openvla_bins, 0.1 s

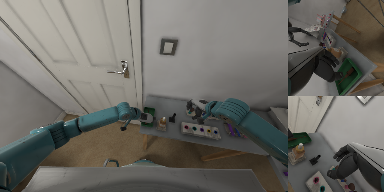R 265 93 537, 0 62 78, -10 -78 62, 44, tips 15 18 124, 21 76 126, 4 77 125. L 19 154 634, 6 27 96, -99 -13 10, 28, tips 15 -25 124, 21 -68 125, 4 -68 126. Base. Camera 677, 0 -63 -78

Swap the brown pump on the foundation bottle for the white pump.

128 128 128 128 128 128 117 128 128 128 128 128 128 128 128 128 118 130 113 128 128 128 76 128 128 128 128 128 128 128 128 128 128 128 128
